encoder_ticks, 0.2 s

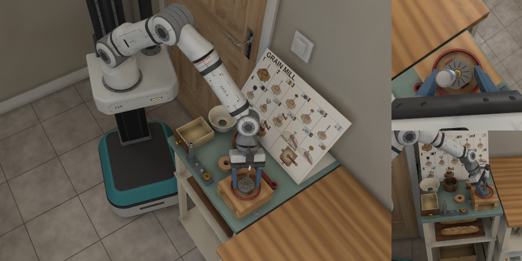R joints -34 44 90 -41 33 -100, 659 314 93, 47 -11 -88, -23 -97 0, 66. Torso joints 544. Base. Camera 1183 -17 1224, -56 17 -81, 28 96 0
1657,2548,3067,1584,2425,910,66,544,0,0,2048

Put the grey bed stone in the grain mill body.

1657,2548,3067,1584,2425,910,70,544,0,0,2048
